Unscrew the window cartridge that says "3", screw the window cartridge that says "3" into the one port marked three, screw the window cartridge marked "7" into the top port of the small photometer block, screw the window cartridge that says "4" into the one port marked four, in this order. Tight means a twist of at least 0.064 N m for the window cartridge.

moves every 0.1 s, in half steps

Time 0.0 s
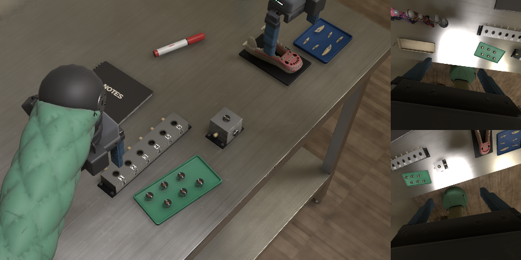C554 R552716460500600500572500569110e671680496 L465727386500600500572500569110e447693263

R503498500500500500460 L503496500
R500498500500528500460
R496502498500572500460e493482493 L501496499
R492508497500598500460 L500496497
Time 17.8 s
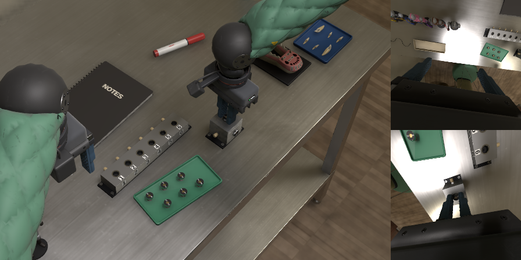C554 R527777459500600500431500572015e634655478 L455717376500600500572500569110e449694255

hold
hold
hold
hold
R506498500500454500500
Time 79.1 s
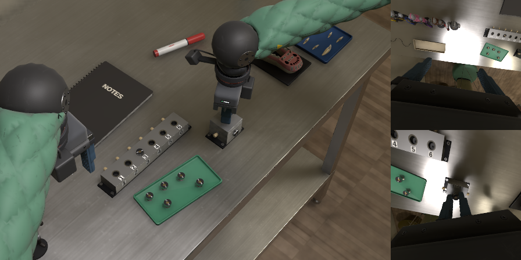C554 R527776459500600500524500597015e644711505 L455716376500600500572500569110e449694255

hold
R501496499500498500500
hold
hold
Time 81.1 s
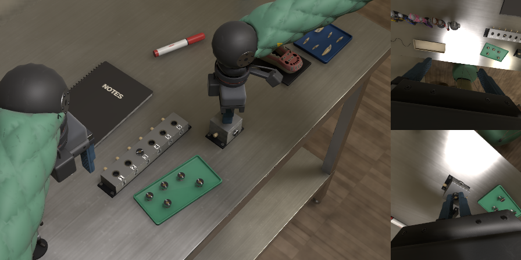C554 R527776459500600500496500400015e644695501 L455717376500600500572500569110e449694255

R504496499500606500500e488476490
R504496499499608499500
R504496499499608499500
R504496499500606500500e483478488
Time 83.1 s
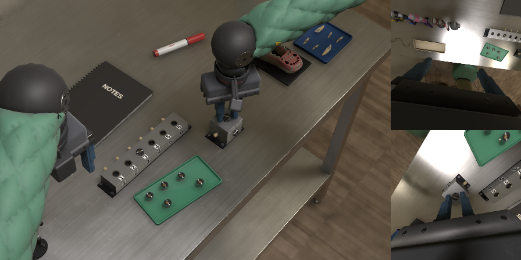C554 R527776459501600500407500462022e642685497 L455716376500600500572500569110e449694255

R504498499500392503500e495534513
R503498500501394501500
R503496500500392500500
R501498499500392500500e493534510
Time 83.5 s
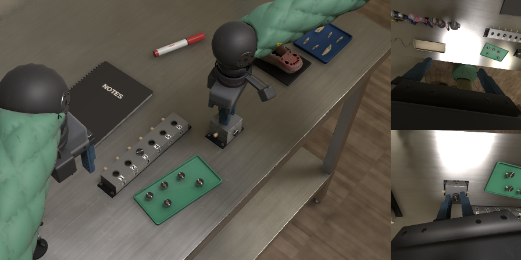C554 R527776459500600500466500406022e643692500 L455716376500600500572500569110e449694255

R501498501499392501500
R503498500500394500500e494526508
R503496500500394500500
R503498497500392500500
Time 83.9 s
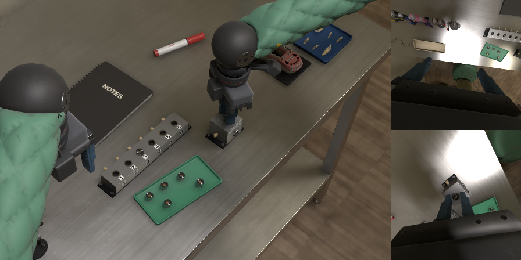C554 R527776459500600500537500407022e643697502 L455716376500600500573500569110e449694255

R503498500499392501500e493528507
R503498500499392501500
R503496500500392500500
R503498500500390500500e491526505
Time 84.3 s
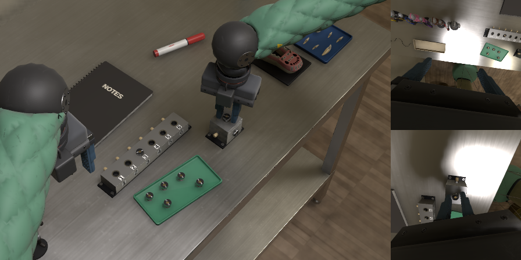C554 R527776459501600500596499474022e644702503 L455716376500600500572500569110e449694255

R503498500500390500500
R503498500500392500500e491524505
R503498500499392501500
R501498499499390501500e493522504
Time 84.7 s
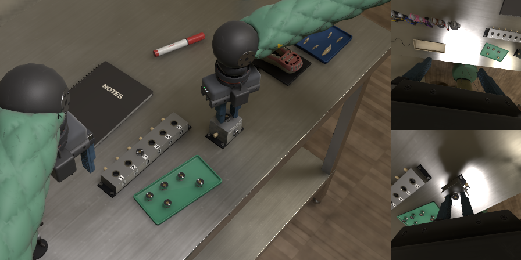C554 R527776459500600500589500545022e644707505 L455716376500600500572500569110e449694255

R501498499500394500500
R501496499500392500500
R503498500500392500500e493520504
R503498500501400501478
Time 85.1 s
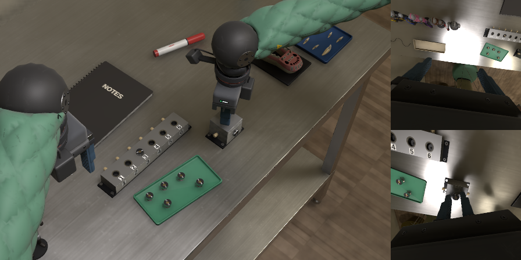C554 R527776459500600500528500596022e644710505 L455716376500600500572500569110e449695255

R503498500500438500500
R503498500500478500500
hold
hold
hold
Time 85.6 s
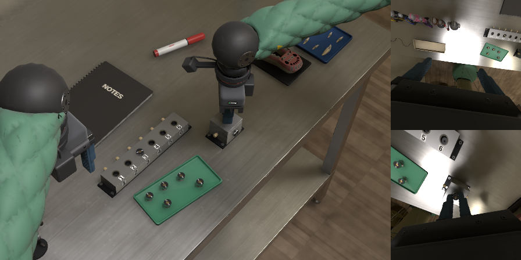C554 R527776459500600500500500600014e644712506 L455716376500600500572500569110e449694255

R501498499500546500500e493494498
R501498499500592500500
R501498499500608500500
R503498500500608500500e494488497
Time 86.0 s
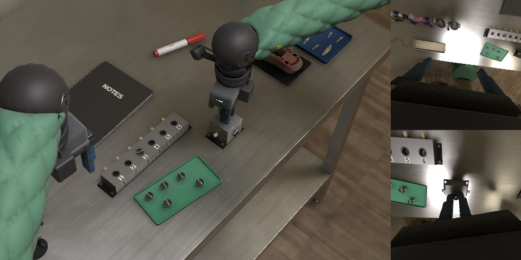C554 R527776459501600500552500585014e644710505 L455716376500600500572500569110e449695255

R503498500500610500500
R503498500500608500500e494488497
R503498500500608500500
R503498500500608500500e490488495
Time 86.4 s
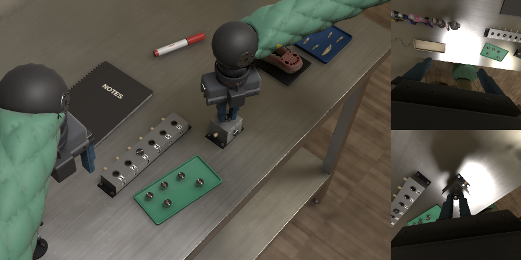C554 R527776459500600499598500519014e644705504 L455716376500600500572500569110e449694255

R503498500500608500500
R503498500500606500500e489484494
R503498500501608499500
R503498500501610499500
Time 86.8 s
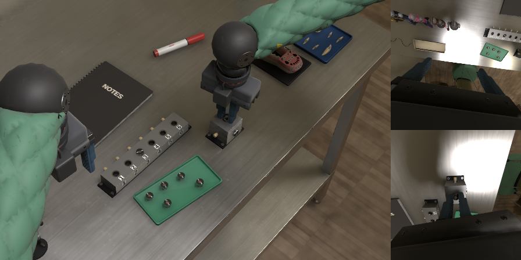C554 R527776459500600500580500440014e643701503 L455716376500600500572500569110e449694255

R503498500500608500500e492484494
R504498499500610500500
R504498499500606500500e489480491
R504498499500608500500
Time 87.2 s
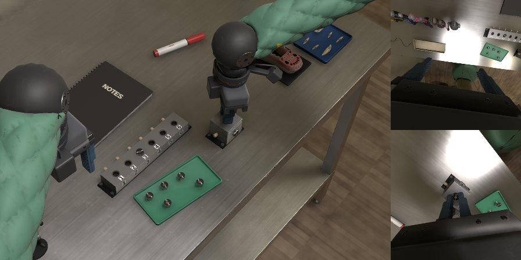C554 R526776459500600500519500402014e643696501 L455717376500600500572500569110e449695255

R504498499499608499500
R504498499499608499500e486480491
R504498499500610500500
R504498499500610500500
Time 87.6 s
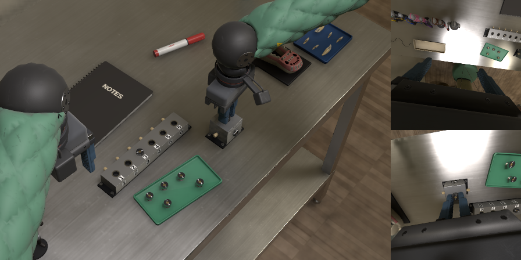C554 R526776459499600500433500426014e643690499 L455716376500600500573500569110e449695255

R504498499499610499500e483476488
R504498499499606499500
R503498497499606499500
R503498497499608499500e484472485
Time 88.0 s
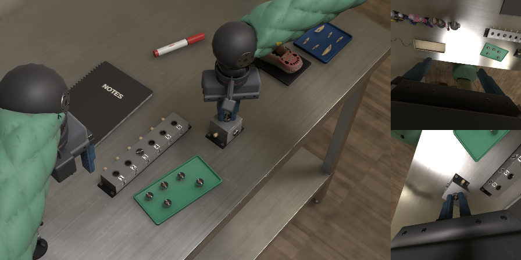C554 R527776459500600500400500500014e642684497 L455716376500600500572500569110e449695255

R503498497500606500500
R503498497501600499510
R503496497500564500508
hold
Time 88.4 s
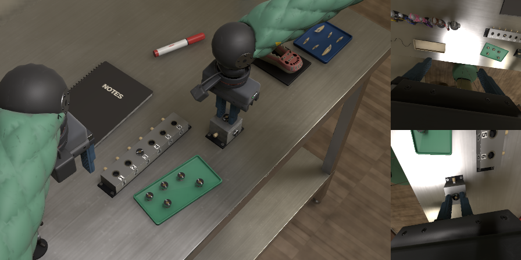C554 R527776459500600500422500563025e641677494 L455717376500600500572500569110e449695255

hold
R504498502500492500500
R503498500500454500500
R501498499500414500500e491534514
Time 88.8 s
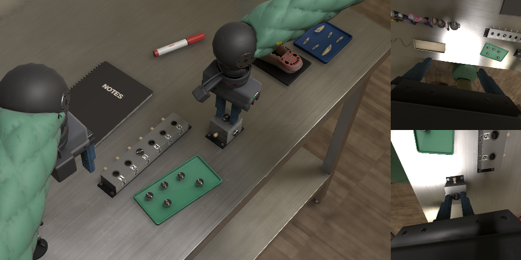C554 R527776459500600500414500551022e641679494 L455716376500600500572500569110e449694255

R501498499500396500500
R503496500500394500500
R503498500500392500500e497538517
R503498500500392500500
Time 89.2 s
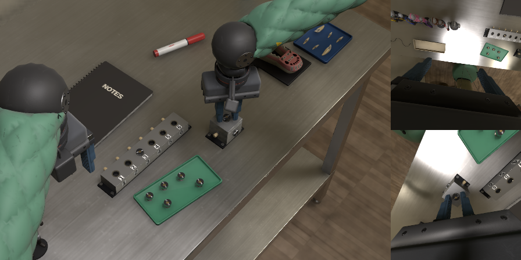C554 R527776459500600500404500473022e642686498 L455716376500600500572500569110e449694255

R503498500500390500500e493534512
R503498500499392501500
R501498499499392501500e494532511
R503498500500394500500
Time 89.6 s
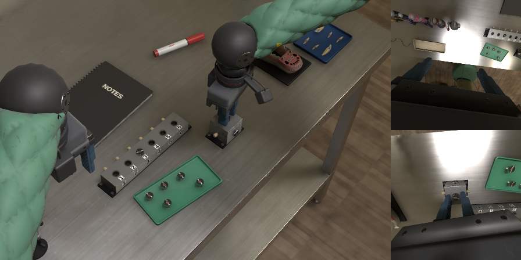C554 R527776459500600500456500410022e643692500 L455716376500600500572500569110e449694255

R503496500500392500500
R503498500499392501500e494530508
R503498500499390501500
R503498500501392501500
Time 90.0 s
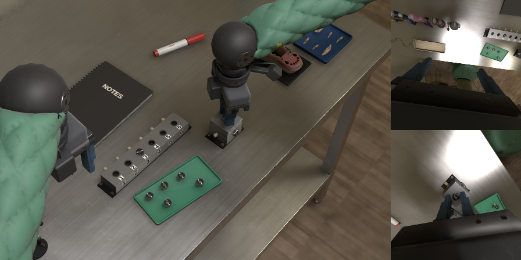C554 R527776459500600499536499407022e643698502 L455717376500600500572500569110e449695255

R503498500501390501500e493526507
R501498499500394500500
R501496499500392500500e491526505
R503498500500392500500
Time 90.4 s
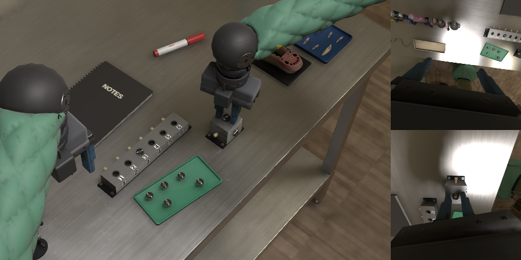C554 R527776459500600500593500464022e643703503 L455717376500600500572500569110e449695255

R503498500500394500500e494524505
R503498500500392500500
R503498500500392500500e491526505
R503498500499392499500
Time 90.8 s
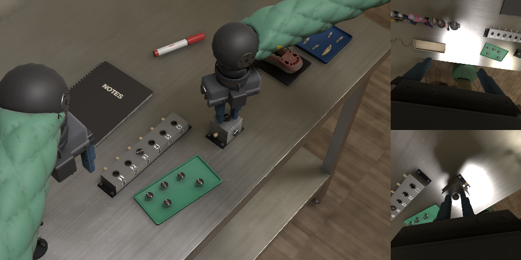C554 R527776459500600500594500535022e644707505 L455716376500600500572500569110e449695255

R503498500500392500500e493522504
R503498500499392501500
R503496500500392500500e491518503
R501498499500400500478
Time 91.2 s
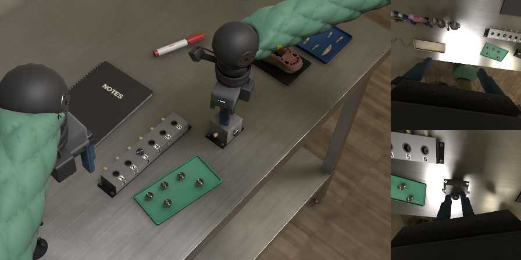C554 R527776459500600500527500596022e644711505 L455716376500600500572500569110e449695255

R501498499500438500500
hold
hold
hold
hold
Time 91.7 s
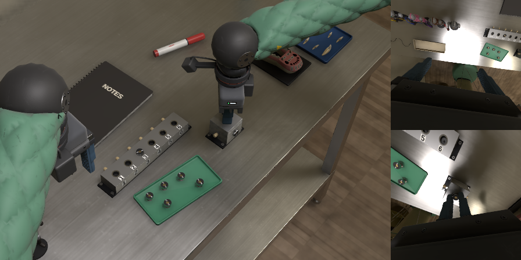C554 R527776459500600500500500600014e644712506 L455716376500600500572500569110e449694255

R503498500500546500500e493494498
R503498500500592500500
R503498500500608500500e490488495
R503498500500606500500
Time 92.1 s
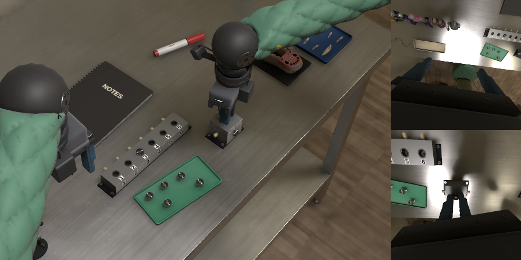C554 R527776459500600500545500590014e644709505 L455716376500600500572500569110e449694255

R503498500500606500500
R503498500500608500500e490486495
R503498500500610500500
R504498499500608500500e489486494
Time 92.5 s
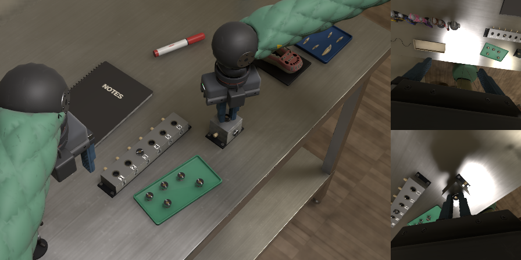C554 R527776459500600500598500518014e644706504 L455716376500600500573500569110e449694255

R504498499500606500500
R504498499500608500500e489486494
R504498499500606500500
R504498499500606500500e489486494
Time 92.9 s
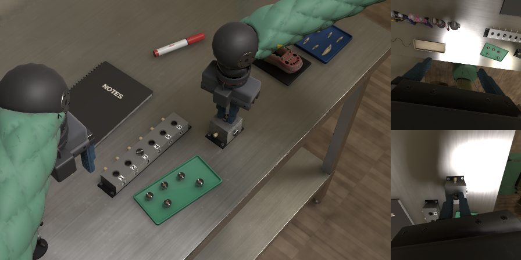C554 R527776459500600500585500448014e644701503 L455716376500600500572500569110e449695255

R504498499499606499500
R504498499499610499500e488482493
R504498499500610500500
R504498499500610500500
